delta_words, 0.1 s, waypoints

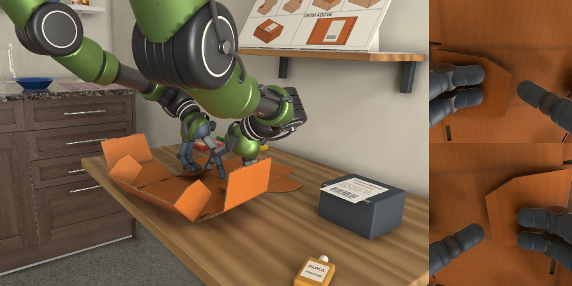R 42 316 802, -24 96 15, 71 28 -64, 28, tips 0 -23 130, 12 23 131, -12 22 130. L -23 316 885, 18 96 -22, 73 -28 -62, 28, tips 0 23 130, 12 -22 130, -12 -22 131. Base. Camera 1135, 1 26 97, 100 -3 0

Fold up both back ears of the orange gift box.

R right 23 up 26 near 24 tipnear 17 ccw 2 tipleft 2 close 1t500500499i500501501m500500501 L left 38 up 26 away 8 tipnear 4 cw 2 tipleft 17 open 1t500499500i500501500m500500499 B501500500
